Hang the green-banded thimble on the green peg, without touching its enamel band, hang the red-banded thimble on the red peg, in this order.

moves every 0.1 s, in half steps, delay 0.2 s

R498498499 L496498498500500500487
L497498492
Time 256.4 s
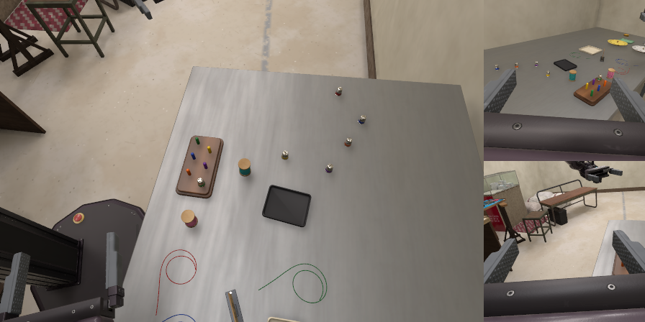C561 R435600271477507597597506522110e402524190 L454606414554507416416502446110e366545420

L499500482500500500475
L503506462502498501500
L505510441505494504471
L507514422507488509500
L508518410511482515487
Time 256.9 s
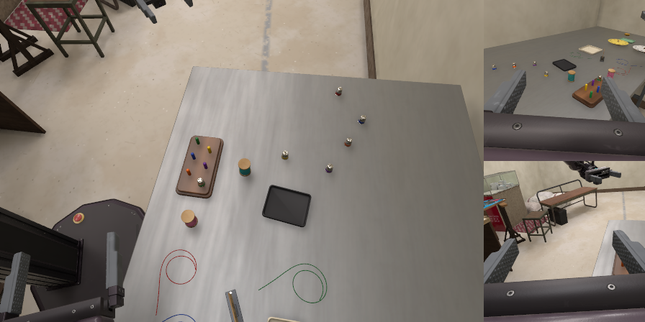C561 R435600271477507597597506523110e402524190 L455608406555509417417502445073e361544423

L508520404513478516500
L509524402515478517488
L511526401514478519500
L511528403514478519488
L510530404514478519500
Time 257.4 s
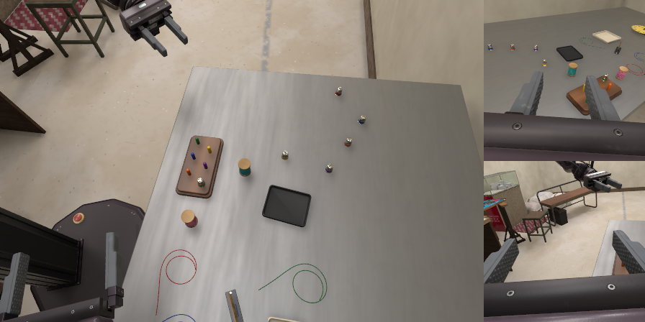C561 R435600271477507597597506523110e402524190 L458614379567528431429497430048e351542426

L510530404512478518500
L507534405513478516500
L507536407515478517500
L506540409514478519500
L508542410514478519500
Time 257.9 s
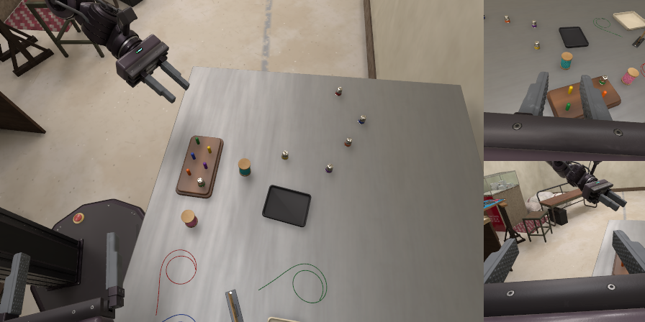C561 R435600271477507597597506523110e402524190 L461624353573547451446496416036e355550420

L507544412515478517500
L506546414515478517500
L504544419511480515500
L505536431509486510500
L502526449504494506500
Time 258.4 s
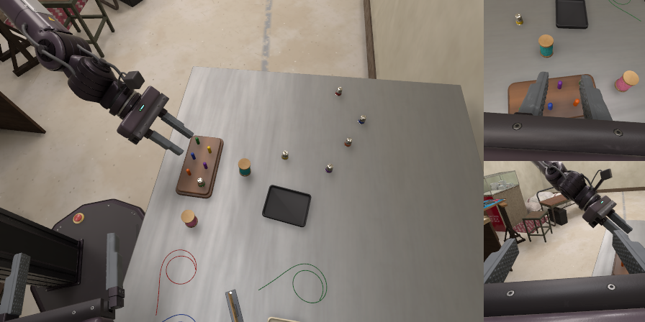C561 R435600271477507597597506523110e402524190 L464636328572564472465499406036e365564401

L500516470501498503500
L499508487
hold
L497498501
hold
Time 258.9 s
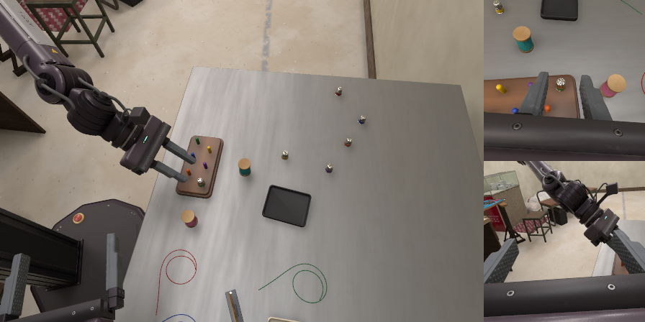C561 R435600271477507597597506522110e402524190 L465641319571567476467500405036e368568393

hold
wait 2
L495498502
hold
L497498503
hold
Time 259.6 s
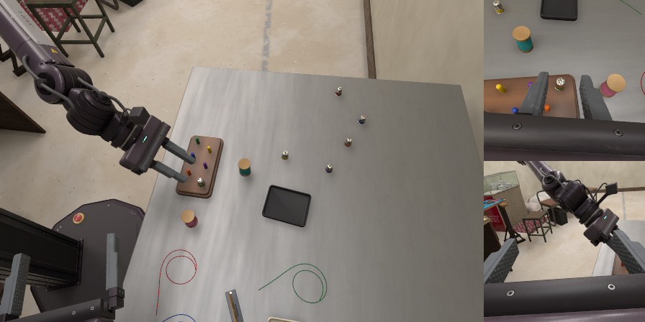C561 R435600271477507597597506523110e402524190 L464641319571567476467500406036e368568393

hold
L502504501
L506512500
L512524498
L516534498500498500500
L516532498
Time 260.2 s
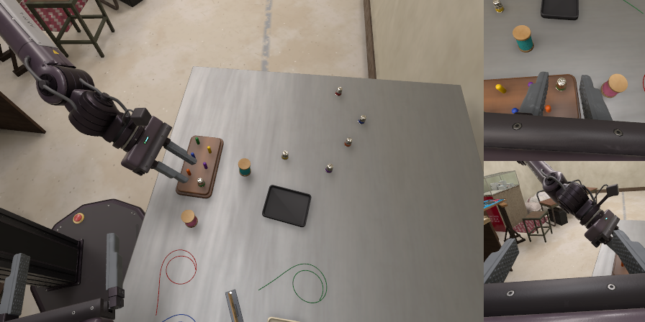C561 R435600271477507597597506523110e402524190 L465643319571567476467500405036e369568390

L512524498
L506516500
L502512501
hold
hold
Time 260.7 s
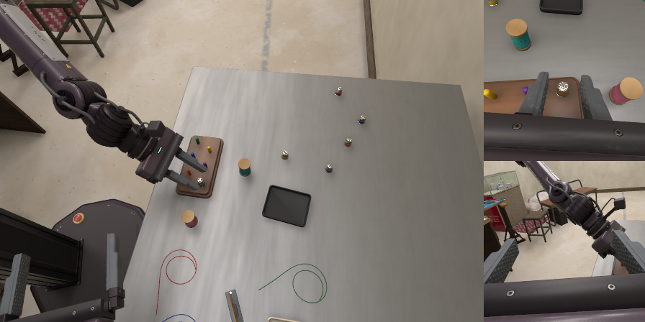C561 R435600271477507597597506523110e402524190 L469650319571567476468500405036e372569385

hold
L499498502500500500474
hold
hold
hold
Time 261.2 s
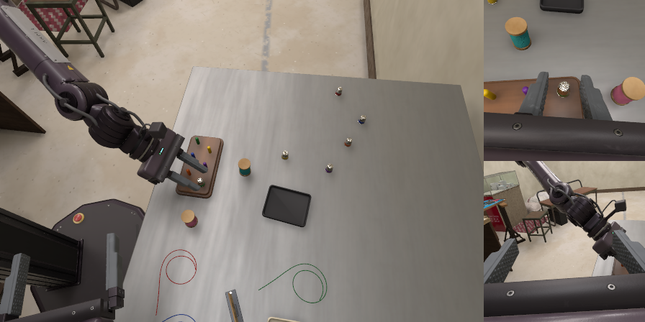C561 R435600271477507597597506523110e402524190 L470651319571567476468500405036e372569384

hold
hold
L497500501
hold
L497500501500500500497
L497500501500500500497
L497500501500500500497
L497500501500500500506
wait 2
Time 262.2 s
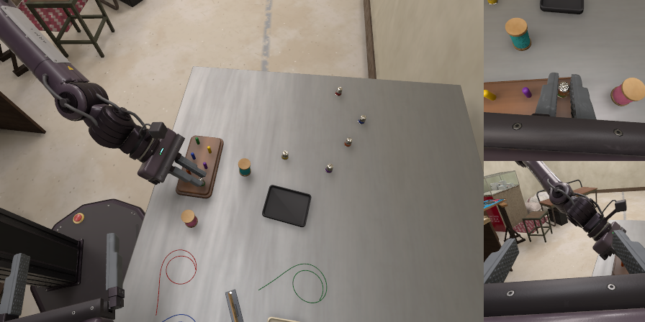C561 R435600271477507597597506523110e402524190 L470651319571567476468500405013e372569384

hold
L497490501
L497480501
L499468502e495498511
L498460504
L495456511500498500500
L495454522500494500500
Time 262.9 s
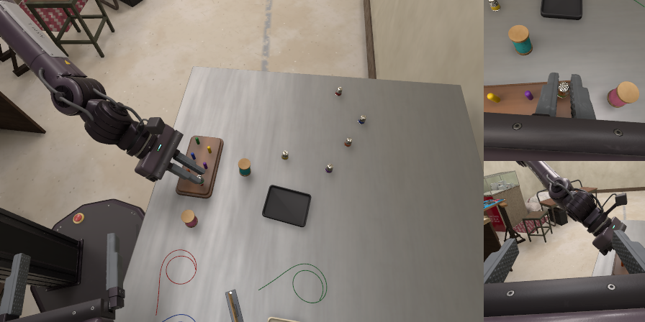C561 R435600271477507597597506523110e402524190 L469645319571567476468500405013e371569388

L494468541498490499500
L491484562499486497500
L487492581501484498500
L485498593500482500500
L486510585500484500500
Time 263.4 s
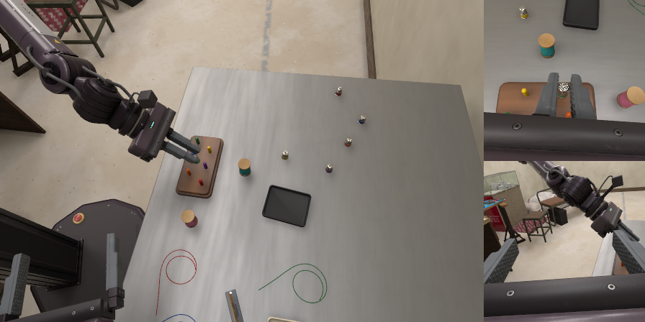C561 R435600271477507597597506523110e402524190 L468638332573566484478500402013e366566397

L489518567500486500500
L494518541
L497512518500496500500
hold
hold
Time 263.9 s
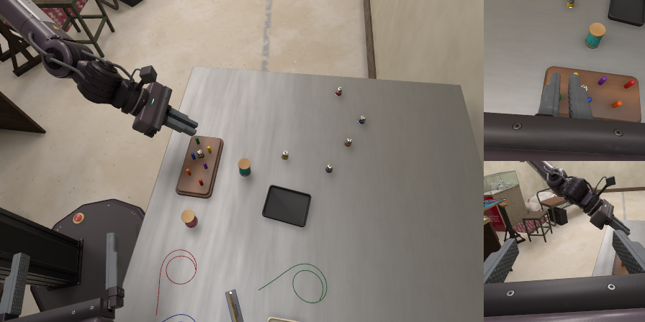C561 R435600271477507597597506523110e402524190 L466642347574567491489500401009e361565402

hold
L498498495500494500527
L500498485500488500500
L499500476500478500500
L501502472499468502500
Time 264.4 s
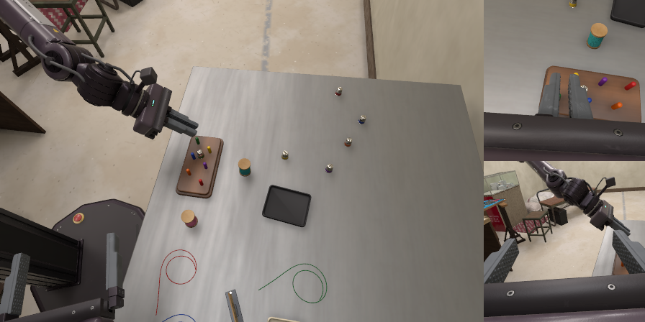C561 R435600271477507597597506523110e402524190 L466642346574567495493500400009e362566400

L501506472501466503500
L499512476501466503500
L501522487500472500500
L503528499500480500500
L503528503
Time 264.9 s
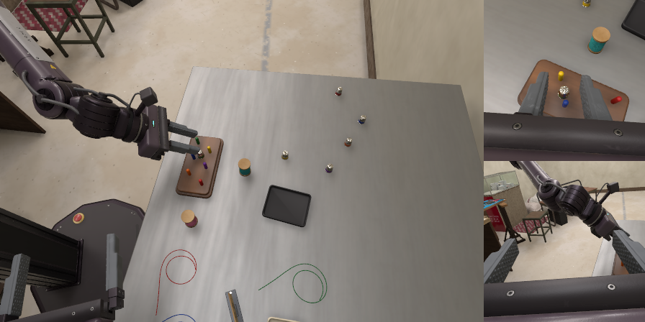C561 R435600271477507597597506522110e402524190 L467645339572568516522500403036e367572384

L503522503
L501518503500500500500
L499514502
L499506502
hold
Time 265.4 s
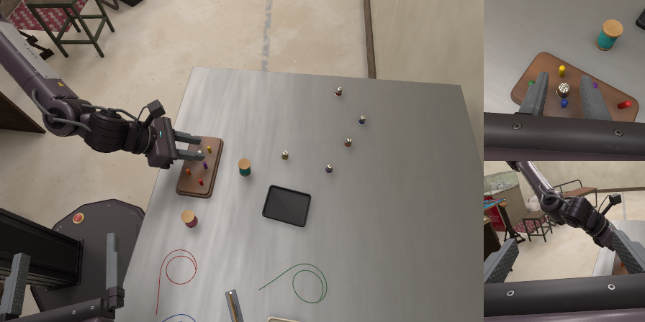C561 R435600271477507597597506523110e402524190 L468652339570568520527500404036e369573379

hold
hold
L497500501500500500474
hold
hold
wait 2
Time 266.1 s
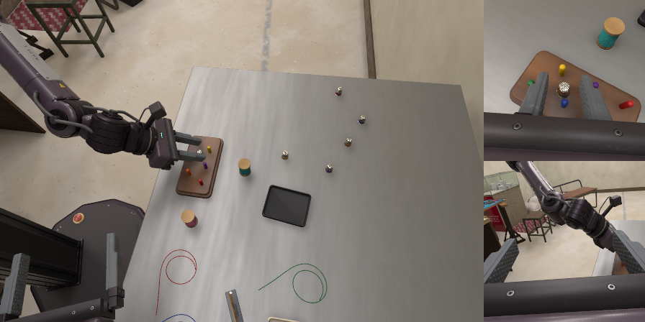C561 R435600271477507597597506523110e402524190 L468652339570568520527500404023e369573378

hold
hold
L497498501500500500496
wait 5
L497488501
L497478501
L498468504
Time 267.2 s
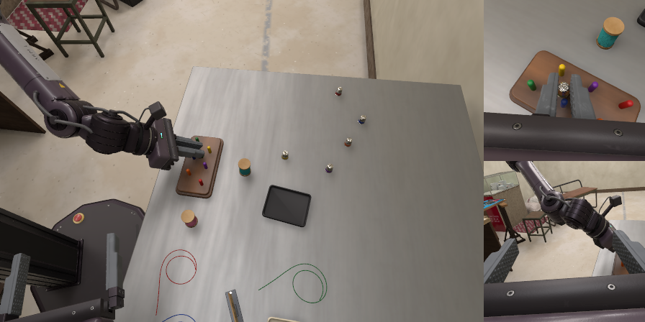C561 R435600271477507597597506523110e402524190 L468651339570568520527500404013e369573379

L498460506
L495458511500508500500
L494464519500516500500
L490482533498518499500
L487496540498518499500
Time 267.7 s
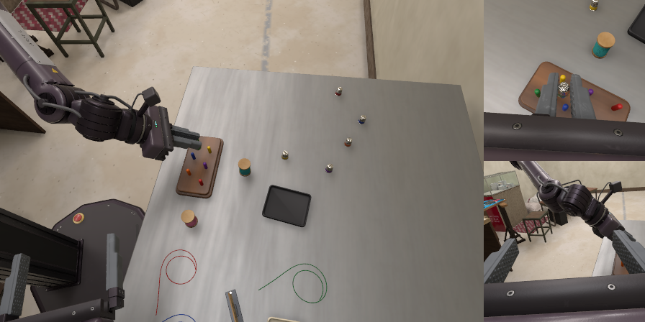C561 R435600271477507597597506523110e402524190 L467641341571568516521501402013e366570388

L490504535500514500500
L493508521500510500500
L494506508
hold
hold
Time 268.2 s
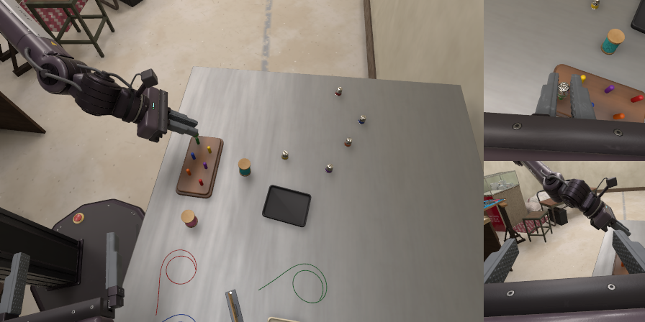C561 R435600271477507597597506523110e402524190 L466642348573568507510500400013e362568397

hold
L499506502
L499514502
L499520502
L499522502
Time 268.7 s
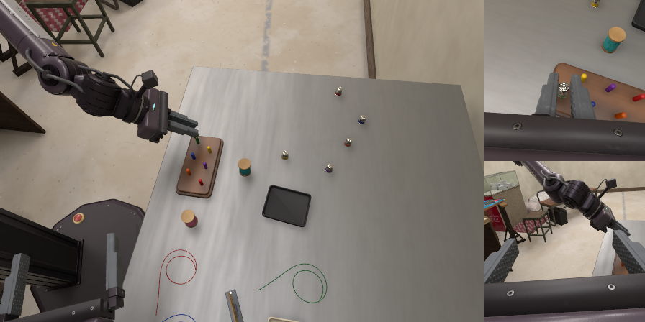C561 R435600271477507597597506523110e402524190 L466644348573568507510500400013e362568396

L497522501
L497520501
L497516501
L497512503
hold
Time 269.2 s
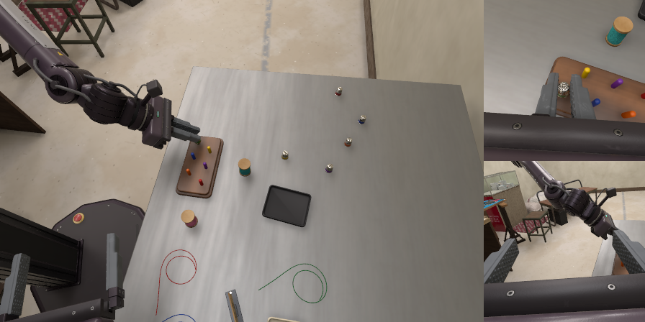C561 R435600271477507597597506523110e402524190 L466650348573568507510500400013e363570393

hold
hold
L497500501500500500523
hold
hold
hold
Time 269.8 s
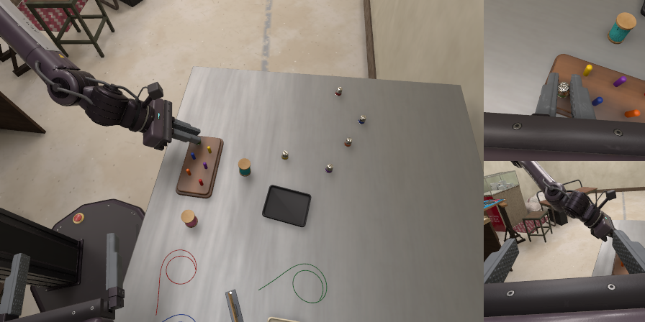C561 R435600271477507597597506523110e402524190 L466651348573568507510500400014e363570392

hold
hold
L497492501
L491484501
L484466502e485498515
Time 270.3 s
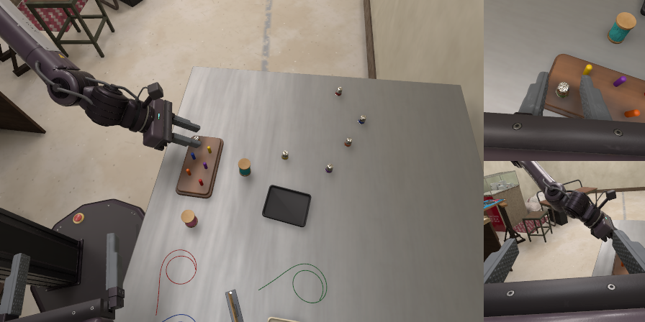C561 R435600271477507597597506523110e402524190 L466650348573568507510500400036e363570393

L480446500
L480432500
L482428501
L487438499
L492458499
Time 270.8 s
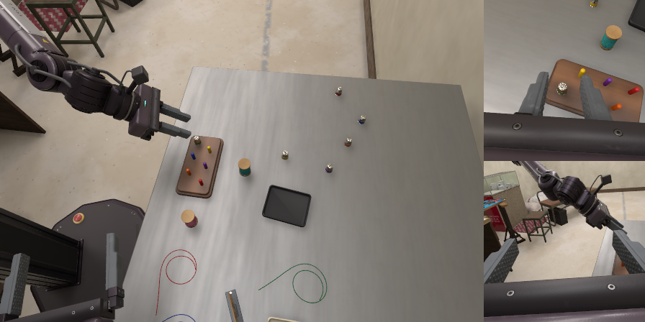C561 R435600271477507597597506523110e402524190 L461636348573568507510500400036e358567400

L496478500
L497490501
hold
hold
hold
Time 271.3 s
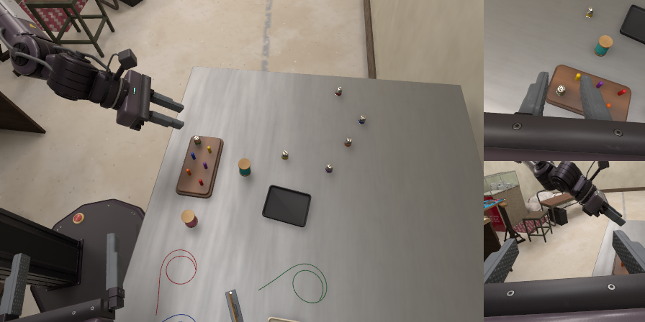C561 R435600271477507597597506523110e402524190 L460630348573568507510500400036e358565403

B502500500
B507500500
B513500500
B521500500
B528500500
B534500500
B538500500
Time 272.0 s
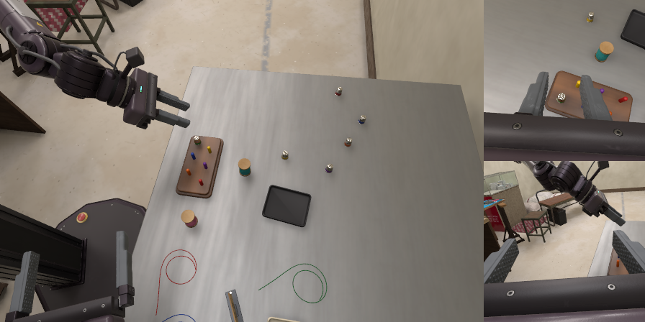C561 R441600272477507597597506522110e411524192 L467629349573568507510500400036e367566404

B543500500
B546500500
B549500500
B551500500
B551500500
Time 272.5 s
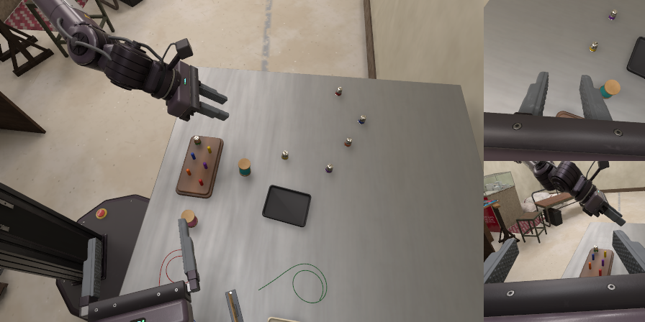C561 R464600277477507597597506522110e434524197 L490630353573568507510500400036e390566409

B550500500
B549500500
B547500500
B543500500
B538500500
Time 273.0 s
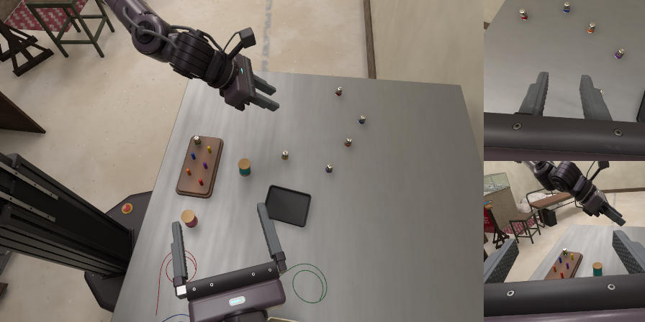C561 R492600282477507597597506523110e462524202 L518630359573568507510500400036e418565414

B533500500
B527500500
B521500500
B514500500
B507500500
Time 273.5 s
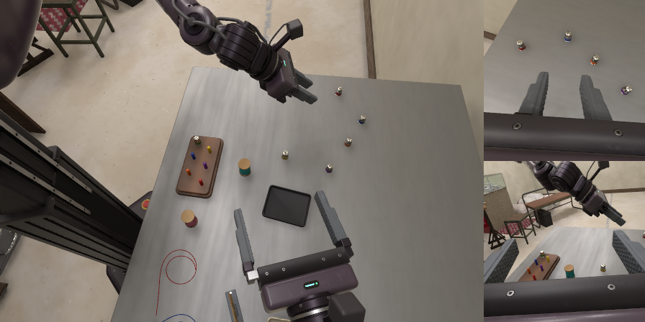C561 R511600285477507597597506523110e478524205 L536630362573568507510500400036e434565417

hold
hold
hold
hold
hold
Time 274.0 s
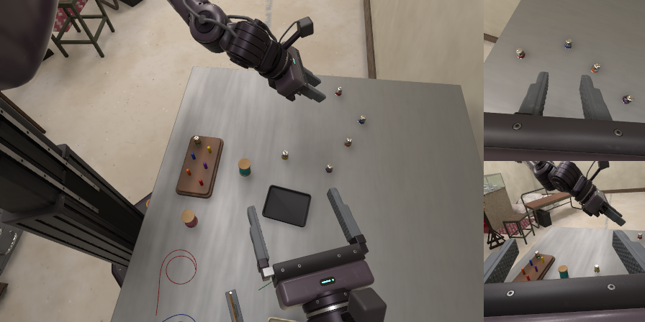C561 R513600286477507597597506523110e480524205 L538629362573568507510500400036e436565418

L503502508
L506504516
L516510529
L526514541
L536522554
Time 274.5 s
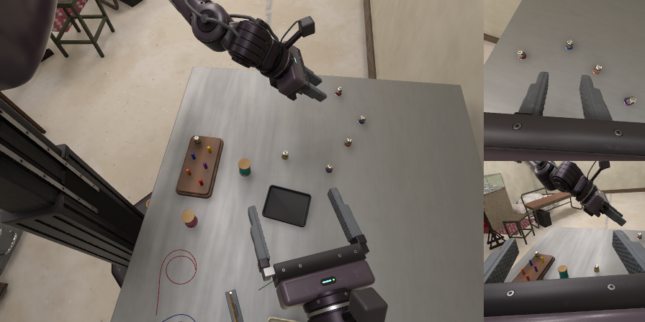C561 R513600286477507597597506523110e480524205 L540631365573568507510500400036e436565418

L543530564499502502500
L545536564
L540542560
L532540548
L524532536
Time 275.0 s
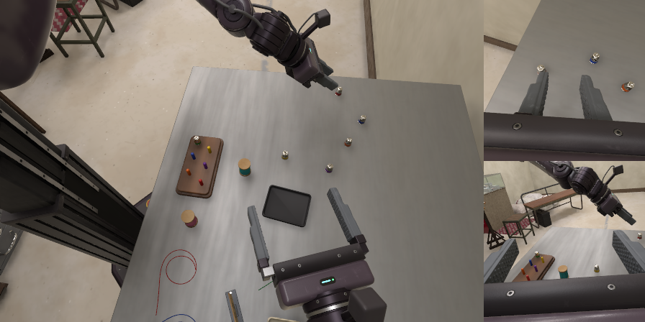C561 R513600286477507597597506522110e480524205 L552639380572569507509500400036e440564417

L513524525
L506512516
L503504508
hold
hold
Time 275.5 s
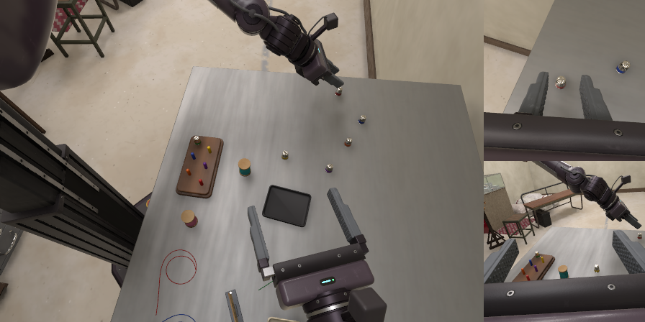C561 R513600286477507597597506523110e480524205 L557646388572569507509500400036e444565415

hold
L499506502
L506514502
L512524503500502500500
L516532503
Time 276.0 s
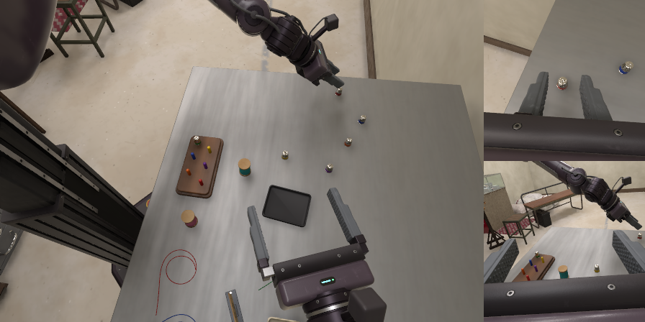C561 R513600286477507597597506523110e480524205 L558648388572569507509500400036e445565413

R497498501 L516532503
L512526503
L506516502
L503510503
hold
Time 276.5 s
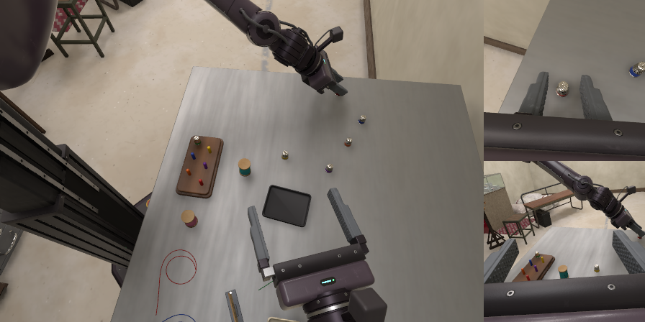C561 R513600286477507597597506523110e480524205 L562656389572569506508500400036e451566406

L497500501
hold
hold
L497498501500500500474
hold
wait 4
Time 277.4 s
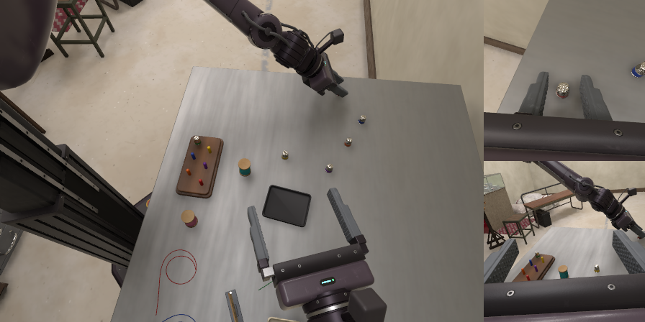C561 R513600286477507597597506523110e480524205 L563657389572569506508500400036e452566406

hold
hold
hold
L497498501500500500496
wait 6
L493492497
L486482492
L472468484
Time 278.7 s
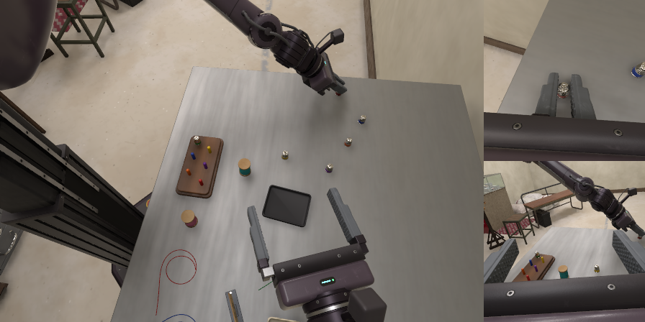C561 R513600286477507597597506523110e480524205 L562657388572569506508500400013e451566406

L459458474498502499500
L445452461498508499500
L434452451500516500500e452492541
L427458446500522500500e453490539
L425464442500526500500
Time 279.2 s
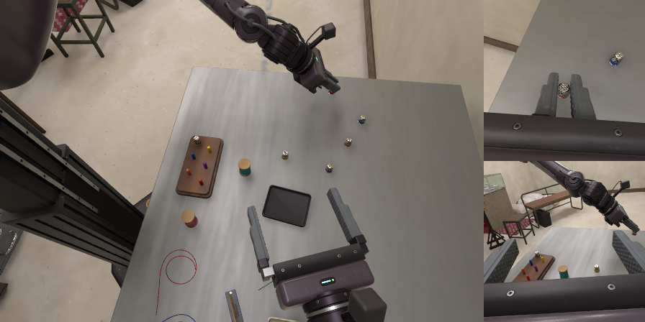C561 R513600286477507597597506523110e480524205 L552647381572569503504500400013e440565417

L421472441500528500500
L419478440500528500500
L419482440498528499500
L418486437498528499500
L418490437500528500500
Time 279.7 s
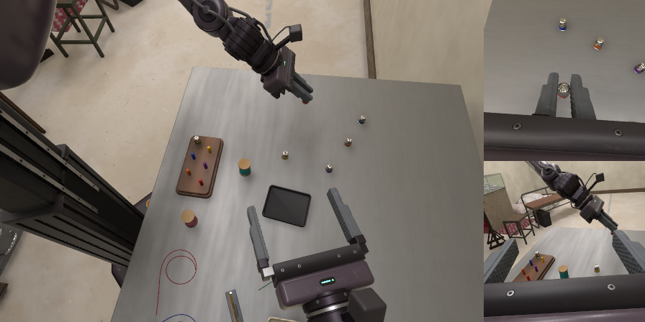C561 R513600286477507597597506523110e480524205 L530638364570570485479500402013e429560426

L417492439500528500500
L419494440498528499500
L417498439498526499500
L415500438500526500500
L416500436500528500500
